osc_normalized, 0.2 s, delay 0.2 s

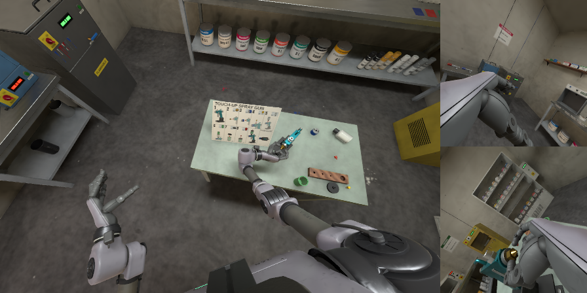R 384 -443 192, 39 -92 0, -92 -39 -9, 16, tips 15 25 108, 23 69 109, 5 43 74, -11 40 66, -27 37 59. L 383 286 451, 78 -52 -36, -61 -76 -22, 96, tips 15 12 123, 26 -105 124, 5 -106 125, -16 -106 122, -40 -102 103. Base. Head -18 69. Camera 213 -17 958, 34 -11 -93, -31 -95 0

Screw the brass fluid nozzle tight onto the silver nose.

[0.000, 0.000, 0.000, 0.000, 0.000, 0.000, 0.83, 0.000, 0.000, 0.000, -0.002, -0.025, 0.000, 0.000, 0.000, 0.000, 0.000, 0.000, 0.000, 0.000, 0.000, 0.000, 0.000, 0.000, 0.000, 0.000, 0.000, 0.000, -1.00, 0.000, 0.000, 0.000, 0.000, 0.000, 0.000, 0.000, 0.000, 0.000, 0.000, 0.000, 0.000, 0.000, 0.000, 0.000, 0.000, 0.000, 0.000, 0.000, 0.000]
